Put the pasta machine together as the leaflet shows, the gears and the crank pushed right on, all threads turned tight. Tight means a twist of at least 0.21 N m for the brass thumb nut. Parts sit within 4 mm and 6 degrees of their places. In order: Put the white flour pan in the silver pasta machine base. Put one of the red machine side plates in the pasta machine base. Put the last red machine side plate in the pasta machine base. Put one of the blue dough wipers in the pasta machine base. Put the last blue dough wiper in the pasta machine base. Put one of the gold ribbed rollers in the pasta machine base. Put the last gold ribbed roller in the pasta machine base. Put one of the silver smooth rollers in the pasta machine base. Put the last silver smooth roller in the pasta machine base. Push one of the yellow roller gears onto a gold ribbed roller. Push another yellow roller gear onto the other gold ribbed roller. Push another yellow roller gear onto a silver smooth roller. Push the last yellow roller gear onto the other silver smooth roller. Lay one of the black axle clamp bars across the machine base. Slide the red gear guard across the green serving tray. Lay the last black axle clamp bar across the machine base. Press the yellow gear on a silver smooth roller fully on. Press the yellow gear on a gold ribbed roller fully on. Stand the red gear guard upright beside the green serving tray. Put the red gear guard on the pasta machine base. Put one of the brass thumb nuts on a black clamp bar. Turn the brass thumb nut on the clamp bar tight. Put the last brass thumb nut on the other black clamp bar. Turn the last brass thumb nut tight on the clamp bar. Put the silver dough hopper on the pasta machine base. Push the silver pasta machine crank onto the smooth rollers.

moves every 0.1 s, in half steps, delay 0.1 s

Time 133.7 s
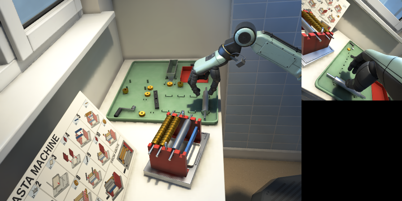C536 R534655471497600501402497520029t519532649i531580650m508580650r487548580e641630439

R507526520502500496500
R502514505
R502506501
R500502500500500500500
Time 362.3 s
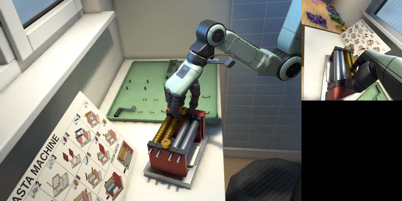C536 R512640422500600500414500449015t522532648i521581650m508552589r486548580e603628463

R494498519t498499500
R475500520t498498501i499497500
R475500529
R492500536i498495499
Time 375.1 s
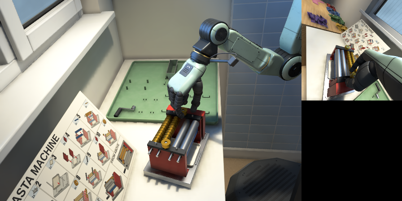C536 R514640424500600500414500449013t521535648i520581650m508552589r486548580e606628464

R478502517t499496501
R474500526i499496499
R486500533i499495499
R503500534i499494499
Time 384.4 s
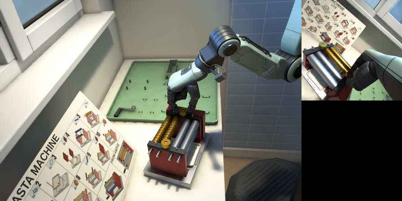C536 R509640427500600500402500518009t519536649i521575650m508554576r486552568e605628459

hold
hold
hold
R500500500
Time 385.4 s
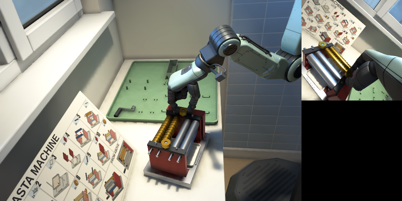C536 R510640428500600500402500517009t521537649i521575649m508554576r486552568e606628460

hold
R499500493500486500500t506519494i501486495
R496500488500470500500t502507498i500494498
R497500490498464499500t500499500i501500500
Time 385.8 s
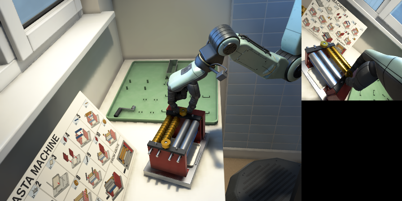C536 R510640427500600501400500510009t521537648i521576649m508554576r486552568e606628460

R497500490498466499500i500501500
R499500493500478500500t500499500
hold
Rt502499500i500501500
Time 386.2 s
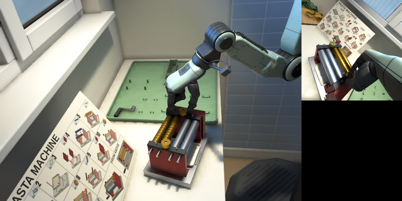C536 R509640426500600500401500490013t520534649i521578650m508554576r486552568e606628462

Rt502498500i500502500
R500500500500498500500
R500500500500494500500
R500500500500488500500t499499500m500499504r500498503
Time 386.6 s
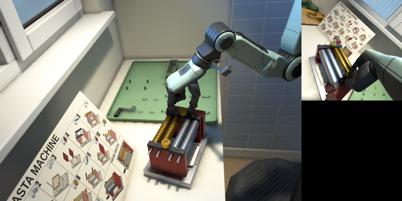C536 R509640426500600500401500488016t522532649i521580650m508554576r486552568e606628462

R500500500500478500500m500499507r500497507
R500500500500468500500t498499500m500500507r500497508
R500500500500458500500i499501500m500500505r500498508
R500500500498452499500t499500500m500501504
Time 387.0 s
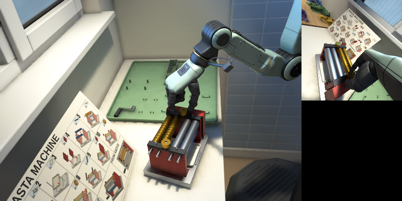C536 R509641426500600501405500469016t520531649i521580650m508553583r487549575e606628463

R500500500498452499500m500500503r500500503
R500498500500452500500m500500503r500500502
R499498502500452500500m499500503
R499500502498452499500
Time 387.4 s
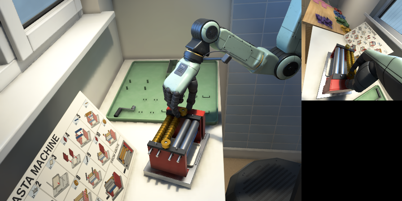C536 R509640426500600501423500436017t520531649i520581650m508553586r487548579e602628464

R500500500498456499500m500500502
R500500500500464500500
R500500500500474500500m500499502
R500500500500484500500m500500501
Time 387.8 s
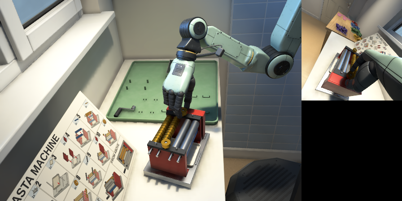C536 R509641426500600500447500415017t520531649i520581650m508553589r487548580e596626465

hold
hold
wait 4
Rt499502500i500499500
Rt500505500i501496500
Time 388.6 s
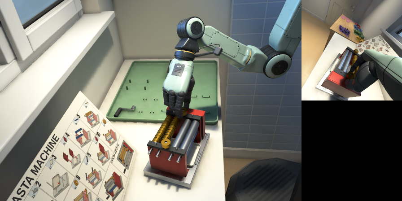C536 R509641426500600500451500413017t520531649i520581650m508553589r487548580e594626465

Rt500505500
Rt500505500i500496500
Rt499500500i500496500
Rt500505499i500496499
Rt501513496i502488496m500500497r500500497
R498500499t502522493i503480493m500499496r500500496
Rt502523492i503480493m500500496
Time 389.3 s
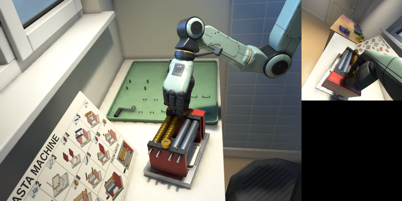C536 R509641426500600500450500413010t519536649i521577650m508553589r487548579e594626465

R500498500i503480494m500500496r500500496
Rm500500496
Rm500500496r500500497
Rt503522493m500500496r500501497
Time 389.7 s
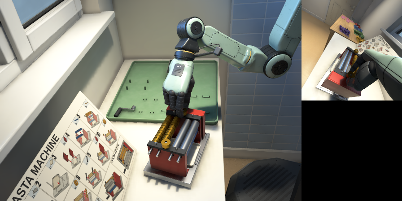C536 R509641426500600500451500413008t519537648i521576650m508553583r487548574e594626465

hold
Rm500500496r500501497
hold
Rm500501497r500501497
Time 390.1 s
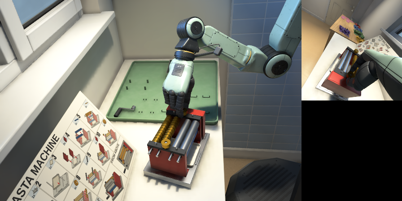C536 R509641426500600500451500413008t519537648i521576650m508553579r487549571e594626465

R500498500501502498500
R500498500501514498500
R500498500500528500500r500502499
R500498500499536502500
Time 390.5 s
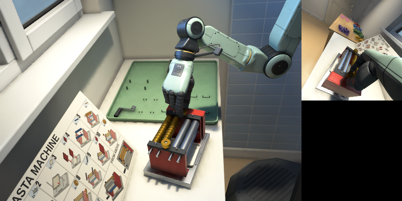C536 R509641426500600500447500415009t519537648i521576650m508554576r487550568e595626465

R500498500500538500500
R497498501500538500500
R497498501500536500500t509522493i503480493
R497498501502536501500
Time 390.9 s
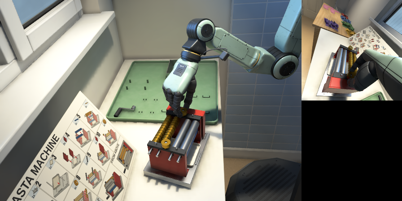C536 R509641426500600499426500433009t514537648i522576650m508554576r486552567e601627464

R499498502502534501500t512523493
R503498499500522500500
hold
Rt512523493i502482494
